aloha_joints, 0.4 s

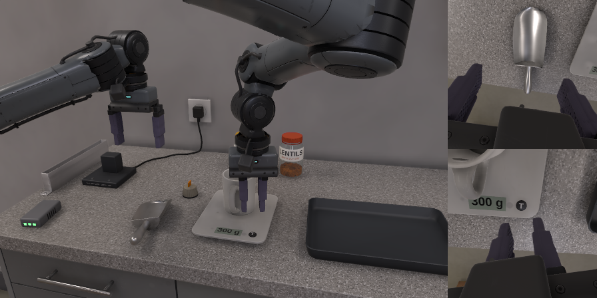R joints 59 52 -79 89 -75 -18 108, 465 -330 1008, 1 0 -100, 26 -97 0, 26. L joints 32 -14 -35 78 20 -113 19, 512 -52 1115, 0 0 -100, 0 -100 0, 94. Torso joints 639. Camera -194 -470 1389, 89 27 -35, 28 -96 -3
[0.551, -0.249, -0.618, 1.364, 0.347, -1.970, 0.327, 1.00, 1.031, 0.909, -1.376, 1.559, -1.312, -0.322, 1.885, 0.28, 0.639]

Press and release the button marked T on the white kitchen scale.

[0.551, -0.249, -0.619, 1.363, 0.347, -1.970, 0.327, 1.00, 1.242, 1.012, -1.531, 1.740, -1.360, -0.212, 2.012, 1.00, 0.639]
